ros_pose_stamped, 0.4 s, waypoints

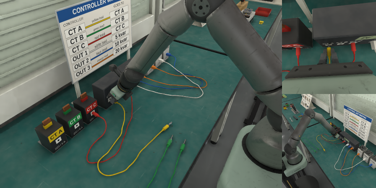R 657 37 58, 53 0 -85, 0 -100 0, 13. Base. Camera 139 584 684, 44 -65 -62, -83 -56 0
pose: {position: {x: 0.6569, y: 0.0371, z: 0.0577}, orientation: {x: 0.962, y: -0.002, z: 0.274, w: 0.002}}
gripper: {position: 0.0126}
base: {forward: 0.0000, left: 0.0000, turn_left: 0.000}

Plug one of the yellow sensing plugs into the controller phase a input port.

pose: {position: {x: 0.6719, y: 0.0383, z: 0.0585}, orientation: {x: 0.960, y: -0.002, z: 0.279, w: 0.002}}
gripper: {position: 0.0000}
